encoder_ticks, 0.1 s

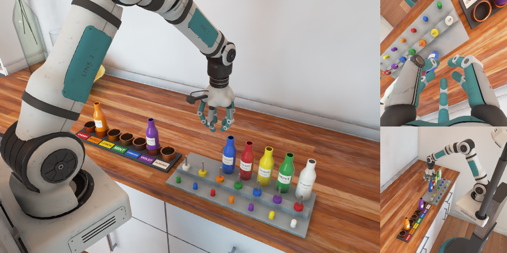R joints -4 31 101 1 48 -15, 603 46 201, 0 1 -100, 95 32 0, 39, tips 0 -28 147, 26 -9 147, 16 22 147, -16 23 147, -26 -9 147. Torso joints 861. Base. Camera -40 -514 774, 56 60 -57, 73 -69 -1
1997,2404,3193,2055,2595,1883,39,0,-28,147,26,-9,147,16,22,147,-16,23,147,-26,-9,147,861,0,0,2048

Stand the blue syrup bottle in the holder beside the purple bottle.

2039,2434,3164,2050,2593,1844,39,0,-28,147,26,-8,147,16,22,147,-16,22,146,-26,-9,147,861,0,0,2048
